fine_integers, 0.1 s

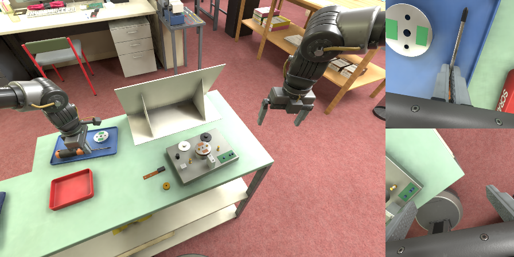R 555 -263 203, 0 0 -100, 0 -100 0, 110. L 545 442 19, 0 0 -100, -97 -24 0, 5. Base. Camera 128 3 649, 65 2 -76, 3 -100 0
55520,-26328,20267,-31415,50,-8,11000,54470,44169,1910,24725,-19330,0,495,0,0,0

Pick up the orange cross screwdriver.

55517,-26341,20265,-31413,48,-9,11000,54485,44175,2188,24729,-19331,-1,7,-7,0,3
